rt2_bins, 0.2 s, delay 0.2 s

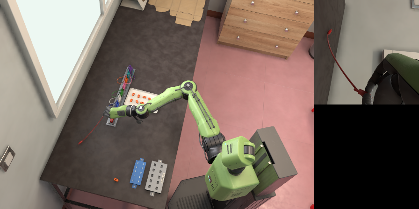R 559 -563 141, 48 -76 -44, 88 40 25, 0, tips 17 38 106, 18 56 109, 6 45 62, -10 43 56. Base. Camera 614 374 1669, -19 -50 -84, -97 24 7

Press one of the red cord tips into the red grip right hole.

0 122 125 119 108 138 111 255 128 128 128 128 128 128 128 128 128 128 128 128 128 128 128
